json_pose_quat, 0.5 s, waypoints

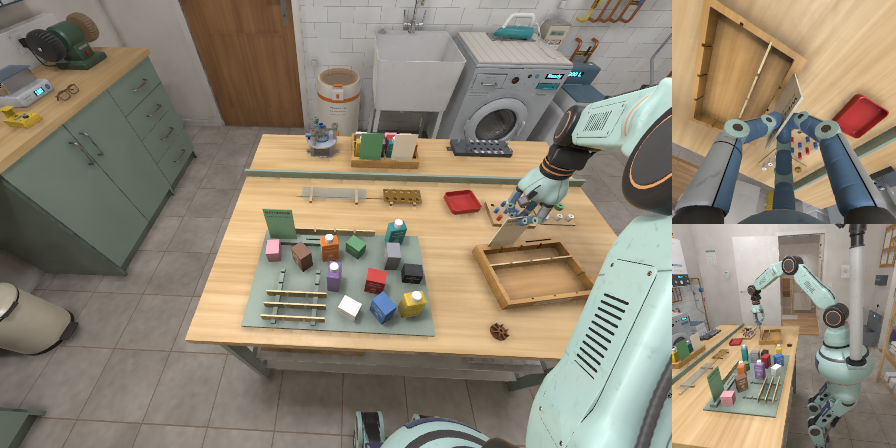R 507 -241 156, -3 -5 -100, 99 16 -4, 0, tips 0 -10 147, 6 3 146, -6 3 146. Base. Camera 47 214 683, 62 3 -78, 5 -100 0
{"arm": {"position": [0.507, -0.241, 0.156], "rotation": [0.006, 0.647, 0.762, -0.029], "gripper": 0.000, "thumb": [0.000, -0.010, 0.147], "index": [0.006, 0.003, 0.146], "middle": [-0.006, 0.003, 0.146]}, "base": [0.000, 0.000, 0.000]}

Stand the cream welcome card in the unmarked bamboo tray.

{"arm": {"position": [0.507, -0.245, 0.138], "rotation": [-0.015, 0.647, 0.762, -0.030], "gripper": 0.001, "thumb": [0.000, 0.004, 0.140], "index": [-0.001, -0.007, 0.139], "middle": [0.003, -0.008, 0.138]}}
